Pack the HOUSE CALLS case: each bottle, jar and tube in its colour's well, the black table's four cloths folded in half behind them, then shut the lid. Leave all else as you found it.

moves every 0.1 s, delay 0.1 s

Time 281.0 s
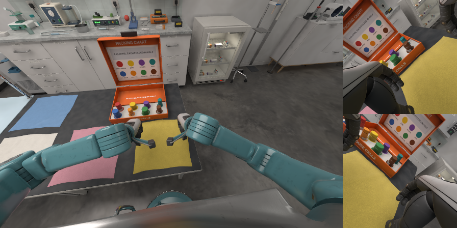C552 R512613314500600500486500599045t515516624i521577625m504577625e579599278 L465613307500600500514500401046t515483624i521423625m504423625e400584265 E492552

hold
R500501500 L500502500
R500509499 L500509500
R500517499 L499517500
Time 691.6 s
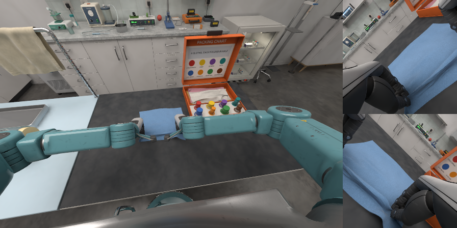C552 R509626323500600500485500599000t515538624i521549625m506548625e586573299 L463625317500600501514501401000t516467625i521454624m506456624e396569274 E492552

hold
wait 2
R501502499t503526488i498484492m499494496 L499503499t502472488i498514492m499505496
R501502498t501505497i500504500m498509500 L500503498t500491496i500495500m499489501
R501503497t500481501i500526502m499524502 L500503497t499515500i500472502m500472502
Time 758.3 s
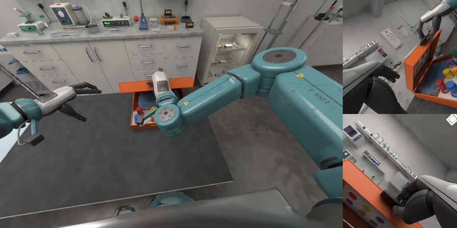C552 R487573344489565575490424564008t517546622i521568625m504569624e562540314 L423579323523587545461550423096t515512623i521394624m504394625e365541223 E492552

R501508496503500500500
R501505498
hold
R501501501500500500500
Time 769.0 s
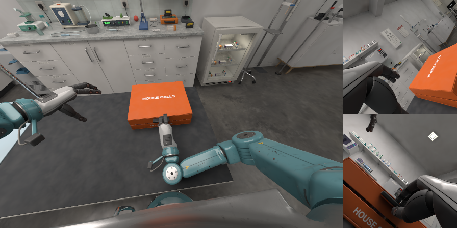C552 R490612325488547588494412546009t516544623i521568625m504568625e566594288 L423580323523587545461550423096t515512623i521394624m504394625e365541223 E492552

R500506499e502506493
R501506498e502506493
R501507498e502506492
R500500501500500500500e500499501
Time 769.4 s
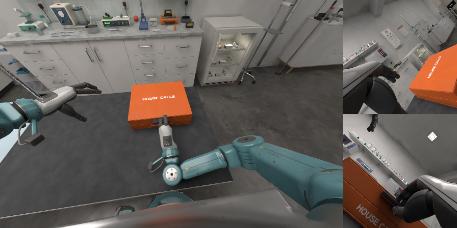C552 R490614325488546588494411546010t516545623i521570626m504570626e567596285 L423580323523587545461550423096t515512623i521394624m504394625e365541223 E492552

R500499501499500500500
R500499501t501507497i500493498m500493498
hold
L500500500
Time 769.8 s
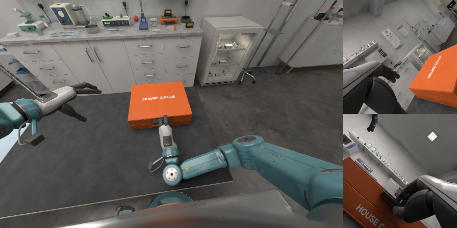C552 R490613325488546588494411546010t516544623i521569625m504569625e567596285 L423580323523587545461550423096t515512623i521394624m504394625e365541223 E492552

Rt501509496i500495499m500496499
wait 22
Rt501509497
R500500500499500500500t500504499i500498500m500498500
Rt500499500i500501500m500501500
hold
Rt500498500i500502500m500502500
Rt500498500i500502500m500502500
Rt500497500i500504500m500504500
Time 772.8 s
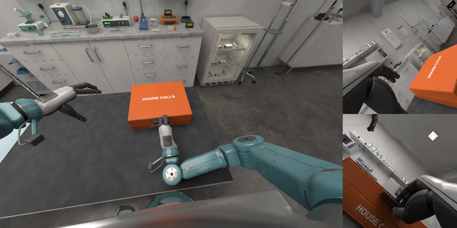C552 R490613325488547587494412547013t516542623i521570625m504571625e567596285 L423580323523587545461550423096t515512623i521394624m504394625e365541223 E492552

Rt500484501i500511500m500510500
Rt499476501i500519500m500515500
Rt499473501i500527499m501520500
Rt500475500i500533497m501525499
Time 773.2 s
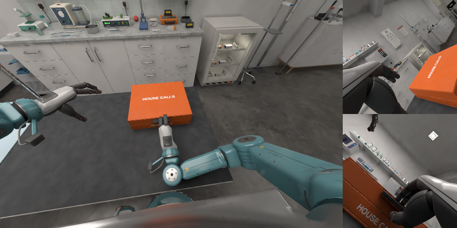C552 R490614324488547587494412547033t516529624i521576625m504578625e567596285 L423580323523587545461550423096t515512623i521394624m504394625e365541223 E492552

Rt500478500i500533495m501529497
Rt500483500i500532490m501528495
Rt500482499i500511497m500525496
Rt500488498i500495503m500521496
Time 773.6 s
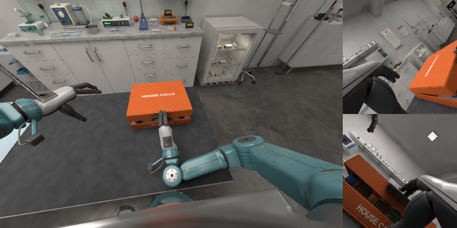C552 R490613324488547588494411546094t515500625i521613620m505604623e567596285 L423579324523586545461550423096t515512623i521394624m504394625e365541223 E492552

Ri500488506m500514498
Ri500489505m500504501
Ri500493503m499487505
Ri501494502m499483505
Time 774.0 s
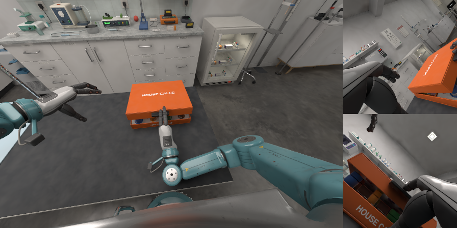C552 R490613325488546588494411546096t515488623i521609623m505624620e567596285 L423580323523587545461550423096t515512623i521394624m504394625e365541223 E492552

Ri501495502m500487503
Rm500493501
Rm500495501
Ri501500500
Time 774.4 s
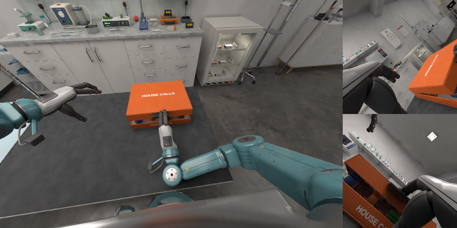C552 R490613325488546588494411546096t515488623i521603625m504609625e567596285 L423580323523587545461550423096t515512623i521394624m504394625e365541223 E492552

Rm500496501
Ri501502499
Ri501503499
Ri501505498m500497501
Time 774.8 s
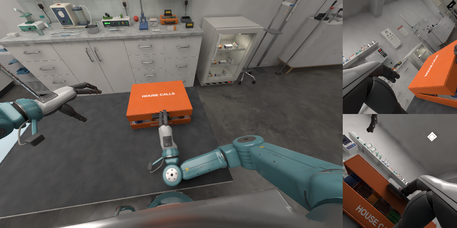C552 R490613324488546588494411546096t515488623i521601626m504606625e567596285 L423580323523587545461550423096t515512623i521394624m504394625e365541223 E492552

Ri501506498
Ri501507498
Ri501507497
Ri501506497
Ri500501500m500499500
Ri499499501m500501500
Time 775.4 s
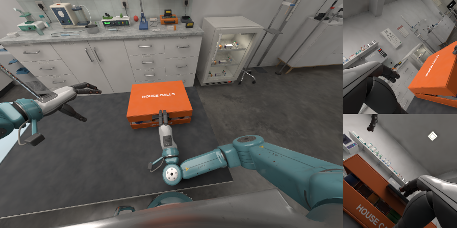C552 R490613325488547588494412547096t515488623i522608623m504604626e567596285 L423580323523587545461550423096t515512623i521394624m504394625e365541222 E492552

hold
Ri499498501
Rm500501499
hold
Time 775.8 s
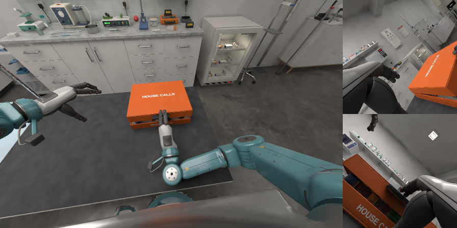C552 R490613325488547587494412547096t515488623i521606624m504605625e567596285 L423580323523587545461550423096t515512623i521394624m504394625e365541223 E492552

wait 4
R500500499
Re502503496
R501500498
R501500497e504506492
R501500496e504505493
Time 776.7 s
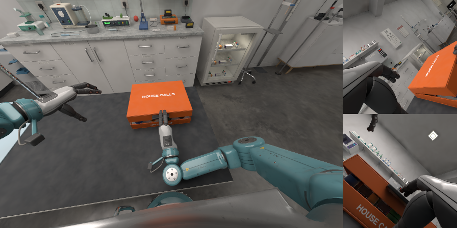C552 R490613324488547587494412547096t515488623i521606624m504606625e568597284 L423580323523587545461550423096t515512623i521394624m504394625e365541223 E492552

R502500496499500499500
R503499494497500499500
R505499491496499499500
R507497491494499499500
